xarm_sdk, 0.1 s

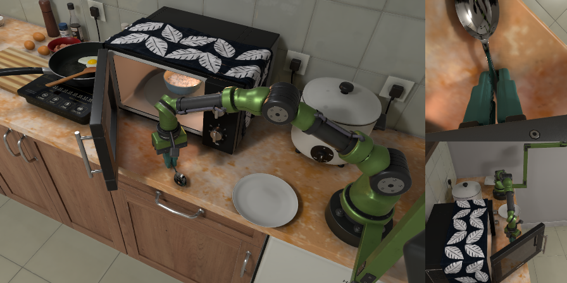R 563 104 14, 0 0 -100, 56 83 0, 10. Camera 149 651 768, 32 -65 -69, -87 -49 6
arm.set_servo_cartesian([562.6, 103.5, 13.6, 179.9, 0.0, 145.7])
arm.set_gripper_position(89)

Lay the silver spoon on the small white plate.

arm.set_servo_cartesian([562.6, 103.5, 13.7, 180.0, 0.0, 145.7])
arm.set_gripper_position(0)
